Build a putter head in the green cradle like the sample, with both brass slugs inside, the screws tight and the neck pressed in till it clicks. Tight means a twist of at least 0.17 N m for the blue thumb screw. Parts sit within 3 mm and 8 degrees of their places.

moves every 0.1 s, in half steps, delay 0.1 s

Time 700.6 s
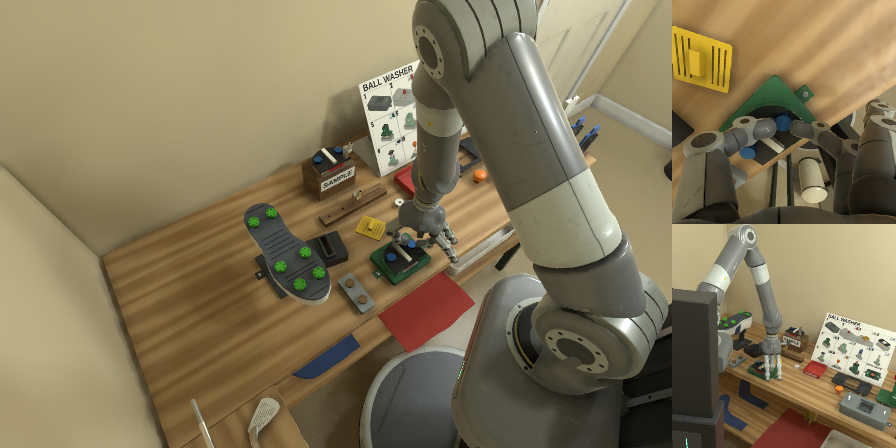C554 R553705384500600500598500481016t500478659i530608670m500517661r470611668e536545348

R500502500501510498500i500494503
R500502500500518500500i500496502r500494503
R500502500500522500500i500501499
R500502500500524500500r500496502e494502499
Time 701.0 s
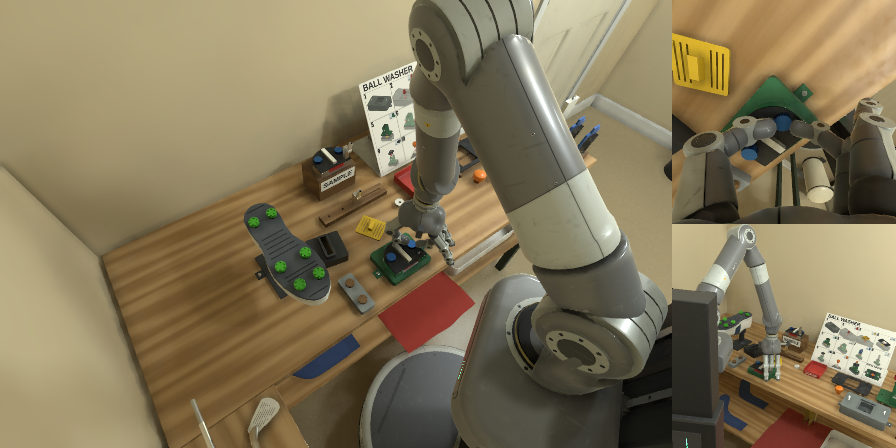C554 R553705383500600500596500472016t500478659i530599676m500517661r470602673e534546348

R500502500500524500500r500495502
R500502500500524500500
R500502500500524500500
R498502499500524500500r500497501
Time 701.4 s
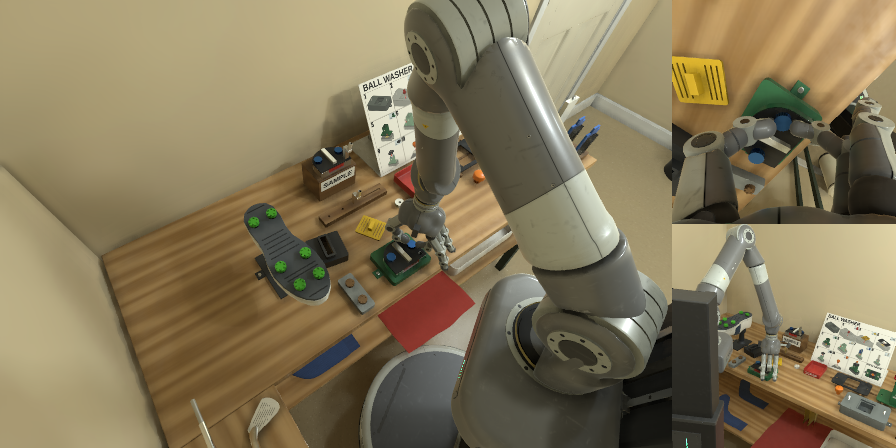C554 R553705383500600501589500455016t500478659i530603674m500517661r470597675e533546347

R498502499500522500500
R497502501500522500500
R497502501498524499500
R497502501500524500500
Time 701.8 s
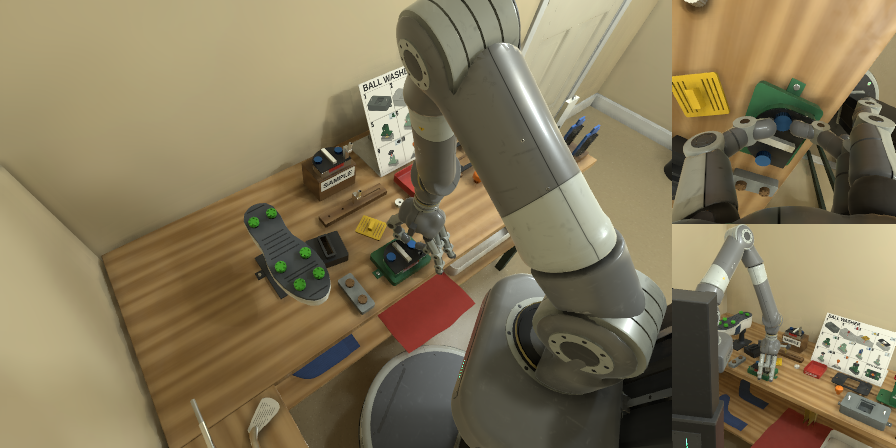C554 R553705383500600500581500441016t500478659i530603673m500518661r470594676e530547346

R497502501500524500500
R497502501500524500500
R497502501500518500500
R497502501500512500500
